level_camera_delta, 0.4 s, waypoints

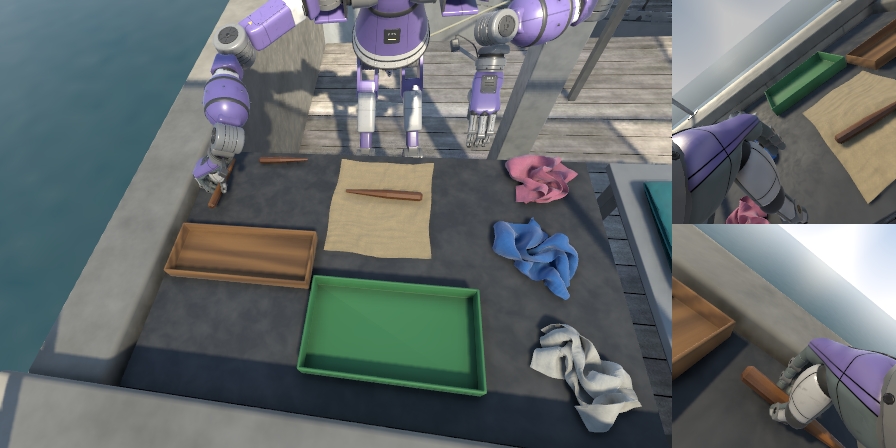R -444 809 648, 0 100 0, -99 0 11, 17, tips 16 28 124, 21 61 125, 4 60 125, -13 58 122. L 272 665 672, 0 100 0, 15 0 99, 80, tips 15 1 125, 21 -95 126, 4 -94 125, -12 -95 121. Base. Camera 1647, -9 85 52, 99 11 0

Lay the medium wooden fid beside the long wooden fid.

R561453500498479504485t499518495i499490497m500495498r500498499 L500500501500500500501t500501500i500500500r500499500
